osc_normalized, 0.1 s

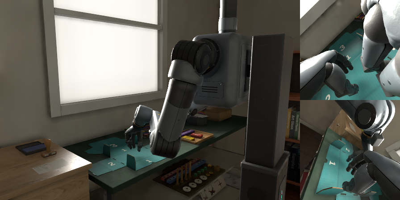R 419 -72 902, 17 2 -98, 50 86 11, 29, tips 17 24 124, 26 69 125, 6 70 125, -13 40 67. L 507 17 855, -5 1 -100, -97 22 6, 41, tips 17 -17 123, 26 -75 125, 6 -75 124, -13 -40 66. Base. Camera -291 869 1296, 63 -76 -16, -77 -63 0

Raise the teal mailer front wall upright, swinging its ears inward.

[-0.041, -0.049, -0.005, -0.069, -0.082, 0.155, 0.52, -0.006, -0.046, 0.011, -0.001, 0.025, 0.011, 0.000, 0.024, 0.011, 0.000, -0.006, 0.012, -0.004, -0.030, -0.018, 0.007, 0.042, -0.001, 0.09, 0.002, 0.046, 0.004, -0.001, -0.027, 0.004, 0.000, -0.030, 0.004, 0.000, 0.000, 0.010, 0.000, 0.000, 0.000]
